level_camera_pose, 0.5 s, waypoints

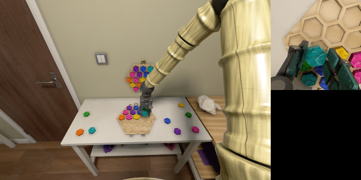R 73 592 522, 0 100 1, -100 0 0, 43. Base. Head -13 36. Camera 660, 0 59 81, 100 0 0
R518648380500600501400500500043 B500500500 E500500

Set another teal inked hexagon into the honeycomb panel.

R517649379500600501400500497035
